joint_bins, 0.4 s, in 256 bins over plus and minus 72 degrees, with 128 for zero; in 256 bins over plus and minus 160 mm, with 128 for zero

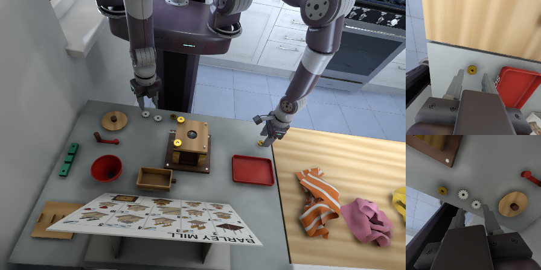R joints -31 22 52 107 2 -2 -8, 273 -59 97, 0 0 -100, 62 -79 0, 44. L joints 41 51 26 94 1 9 48, 334 426 51, 0 0 -100, 100 1 0, 44. Torso joints 774. Base. Camera 804 91 716, -56 9 -83, -5 99 15

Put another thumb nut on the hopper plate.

106 148 117 118 121 130 132 119 128 128 128 128 128 128 128 119 128 128 128 128
